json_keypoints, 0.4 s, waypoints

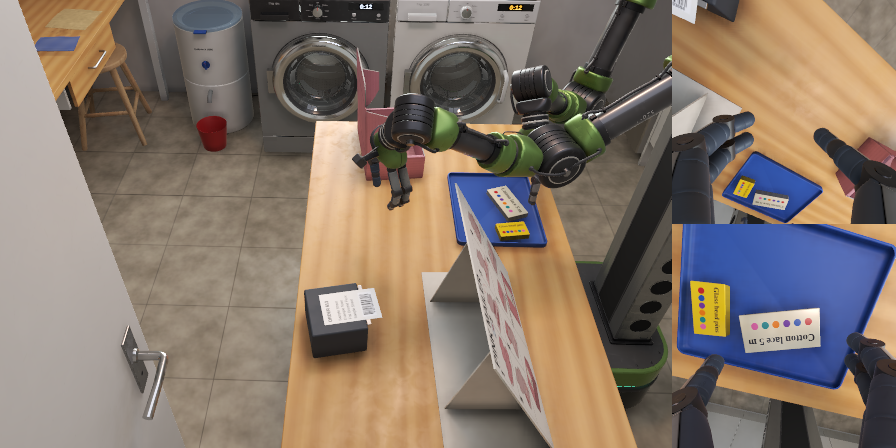R 397 162 79, 11 4 -99, 34 -94 0, 124, tips 0 -71 145, 12 70 146, -12 70 147. L 726 338 185, -1 0 -100, 50 -87 0, 60, tips 0 39 145, 12 -37 146, -12 -38 146. Base. Camera 794 1318 1025, 3 -72 -69, -100 -4 0
{"right": {"points": [383.4, 156.7, 197.7, 372.6, 229.4, 78.7, 421.2, 94.0, 78.5], "thumb": [0.0, -71.1, 145.4], "index": [11.5, 70.0, 146.4], "middle": [-11.5, 69.8, 146.7]}, "left": {"points": [726.3, 338.4, 305.0, 745.5, 303.2, 185.1, 705.8, 372.5, 185.0], "thumb": [0.0, 39.1, 145.3], "index": [11.5, -37.4, 146.4], "middle": [-11.5, -38.2, 146.3]}, "base": [0.0, 0.0, 0.000]}

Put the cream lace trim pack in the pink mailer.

{"right": {"points": [383.0, 158.6, 143.0, 371.4, 231.5, 24.0, 421.4, 96.1, 23.7], "thumb": [0.0, -71.4, 145.3], "index": [11.5, 70.0, 145.9], "middle": [-11.5, 70.3, 146.1]}, "left": {"points": [726.0, 338.3, 305.1, 745.3, 303.1, 185.2, 705.6, 372.4, 185.1], "thumb": [0.0, 39.4, 146.0], "index": [11.5, -37.6, 146.4], "middle": [-11.5, -38.3, 146.2]}}
